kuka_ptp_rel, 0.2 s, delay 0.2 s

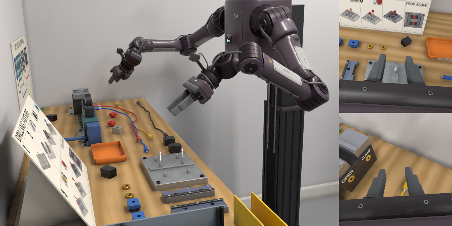R joints 34 57 -32 90 -60 -76 -45, 580 -504 995, 41 -68 -62, -84 -54 3, 34. L joints -11 38 34 119 -63 -36 -112, 521 419 1058, 82 0 -58, 0 -100 0, 34. Torso joints 789. Base. Camera 826 1514 1358, -25 -93 -26, -96 27 -4

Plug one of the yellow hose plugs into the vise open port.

R: PTP_REL {A1 2.41, A2 -4.19, A3 -2.93, A4 -7.12, A5 4.80, A6 -4.58, A7 1.61}
